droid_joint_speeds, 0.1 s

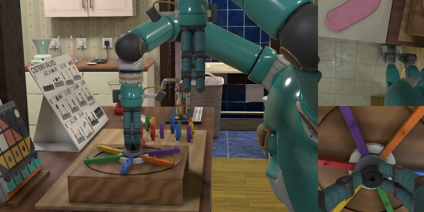R joints 140 40 -96 87 119 -81 -24, 490 13 121, 0 0 -100, -8 100 0, 18, tips 0 -19 145, 12 16 146, -12 18 146. L joints 168 94 -97 108 -48 116 -35, 344 296 325, 0 0 -100, 0 -100 0, 126, tips 0 75 145, 12 -74 147, -12 -74 147. Torso joints 393. Base. Camera 353 1223 466, 6 -98 -20, -100 -6 -2

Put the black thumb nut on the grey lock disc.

[0.13, -0.02, -0.20, 0.01, 0.15, 0.14, 2.09, 0.97, 0.000, 0.000, 0.000, 0.000, 0.000, 0.000, 0.000, 0.000, 0.000, -0.01, -0.01, 0.00, 0.00, 0.00, -0.01, 0.00, 0.00, 0.000, 0.000, 0.000, 0.000, 0.000, 0.000, 0.000, 0.000, 0.000, 0.001, 0.000, 0.000, 0.00]
